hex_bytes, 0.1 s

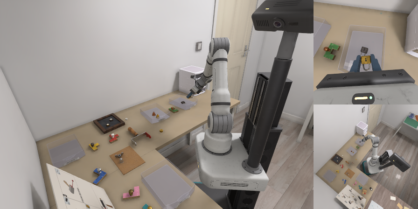R 243 607 1308, -50 80 33, 56 1 83, 29. Base. Camera 1489, -2 46 89, 100 4 0

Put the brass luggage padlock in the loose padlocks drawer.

7A47F5882800800800FFF800800800
